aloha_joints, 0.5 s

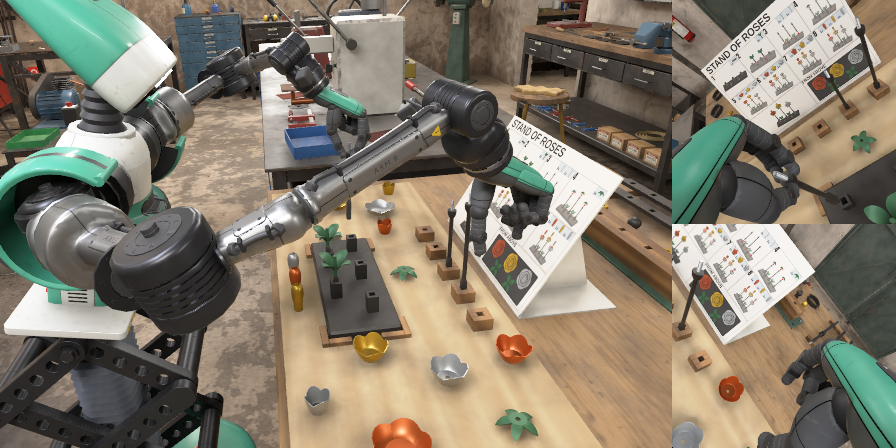R joints 113 55 -80 75 95 -73 -5, 638 -301 265, 1 0 -100, 90 44 1, 35, tips 15 12 125, 15 81 125, 6 43 74, -10 40 66, -22 39 59. L joints 123 51 -86 119 78 -88 69, 494 123 259, -1 0 -100, -100 -2 1, 5, tips 15 -37 123, 24 -56 125, 6 -58 125, -10 -42 56, -22 -42 51. Torso joints 187. Base. Camera 360 -895 598, 9 89 -44, 99 -12 -4
[2.149, 0.887, -1.502, 2.069, 1.362, -1.538, 1.197, 0.05, 0.015, -0.037, 0.123, 0.024, -0.056, 0.125, 0.006, -0.058, 0.125, -0.010, -0.042, 0.056, -0.022, -0.042, 0.051, 1.972, 0.961, -1.397, 1.314, 1.653, -1.280, -0.082, 0.37, 0.015, 0.012, 0.125, 0.015, 0.081, 0.125, 0.006, 0.043, 0.074, -0.010, 0.040, 0.066, -0.022, 0.039, 0.059, 0.187, 0.000, 0.000, 0.000]

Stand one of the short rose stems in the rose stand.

[2.105, 0.900, -1.527, 2.107, 1.298, -1.503, 1.229, 0.00, 0.017, -0.052, 0.118, 0.022, -0.049, 0.122, 0.006, -0.051, 0.121, -0.011, -0.042, 0.057, -0.022, -0.042, 0.051, 1.972, 0.962, -1.396, 1.315, 1.653, -1.280, -0.082, 0.37, 0.015, 0.012, 0.124, 0.015, 0.082, 0.126, 0.006, 0.043, 0.074, -0.010, 0.040, 0.066, -0.021, 0.039, 0.059, 0.187, 0.000, 0.000, 0.000]
